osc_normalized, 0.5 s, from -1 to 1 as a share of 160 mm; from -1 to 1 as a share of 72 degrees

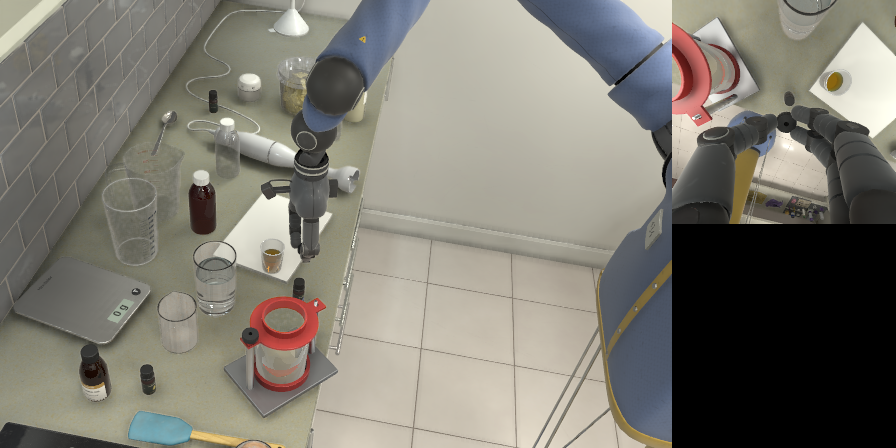R 719 -100 1079, 0 0 -100, 33 -94 0, 16, tips 0 -19 176, 15 19 178, -15 20 178. Base. Camera 559 892 2022, 8 -75 -66, -98 -18 8

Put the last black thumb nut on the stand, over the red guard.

[-0.229, 0.464, 0.165, 0.002, 0.005, 0.408, 0.98, 0.000, 0.000, 0.000, 0.000, 0.000, 0.000, 0.000, 0.000, 0.000, 0.000, 0.000, 0.000]
